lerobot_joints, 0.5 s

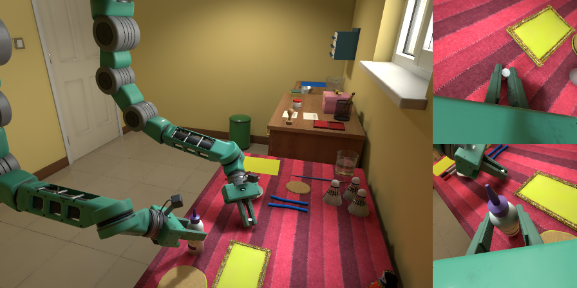R joints 0 -18 -3 110 71 -69 130, 429 -74 62, 51 67 -53, 80 -61 0, 43. L joints -6 -12 37 57 60 -60 132, 547 48 12, 48 -59 -65, -78 -63 0, 14. Torso joints 317. Base. Camera 677 -626 573, -31 87 -39, 94 34 0
{"right_j1.pos": 0.2, "right_j2.pos": -17.9, "right_j3.pos": -2.6, "right_j4.pos": 110.0, "right_j5.pos": 71.2, "right_j6.pos": -69.2, "right_j7.pos": 130.3, "right_grip.pos": 42, "left_j1.pos": -5.9, "left_j2.pos": -12.4, "left_j3.pos": 36.8, "left_j4.pos": 57.4, "left_j5.pos": 60.0, "left_j6.pos": -60.0, "left_j7.pos": 132.0, "left_grip.pos": 13, "t1.pos": 317.1, "forward.pos": 0.0, "left.pos": 0.0, "turn_left.pos": 0.0}

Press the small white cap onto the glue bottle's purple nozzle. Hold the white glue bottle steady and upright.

{"right_j1.pos": 0.2, "right_j2.pos": -17.9, "right_j3.pos": -2.6, "right_j4.pos": 110.0, "right_j5.pos": 71.2, "right_j6.pos": -69.2, "right_j7.pos": 130.3, "right_grip.pos": 36, "left_j1.pos": -9.6, "left_j2.pos": -21.2, "left_j3.pos": 45.0, "left_j4.pos": 66.7, "left_j5.pos": 59.2, "left_j6.pos": -68.2, "left_j7.pos": 141.0, "left_grip.pos": 7, "t1.pos": 317.1, "forward.pos": 0.0, "left.pos": 0.1, "turn_left.pos": 0.0}
